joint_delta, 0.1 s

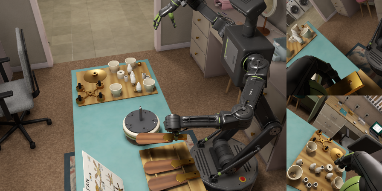R joints 119 65 -77 115 -91 97 -130, 406 -274 433, 0 0 -100, 100 0 0, 96, tips 15 -12 123, 21 106 124, 4 106 125, -13 107 122, -28 104 102. L joints 74 57 -75 66 119 -91 -88, 462 356 149, -7 0 -100, 12 99 -1, 23, tips 14 -27 124, 24 -65 125, 5 -66 125, -9 -41 58, -20 -38 54. Torso joints 458. Base. Camera 704 1333 1220, -7 -77 -63, -99 12 -4

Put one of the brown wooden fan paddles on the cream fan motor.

L517528518552502532605485t506458479i496523490m500521490r500500500l501500500
